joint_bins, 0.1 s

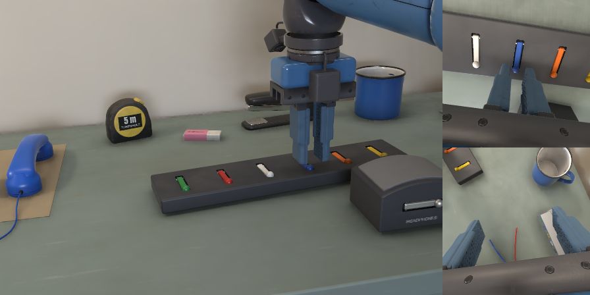R joints -16 12 105 21 -94 125, 530 -8 206, 24 44 -87, 96 -26 13, 94. L joints 14 2 94 0 -96 169, 437 308 48, 0 0 -100, 6 -100 0, 19. Torso joints 755. Camera -168 531 309, 92 -16 -37, -19 -98 -4

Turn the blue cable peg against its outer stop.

128 128 128 128 128 128 255 128 128 126 128 131 128 52 128
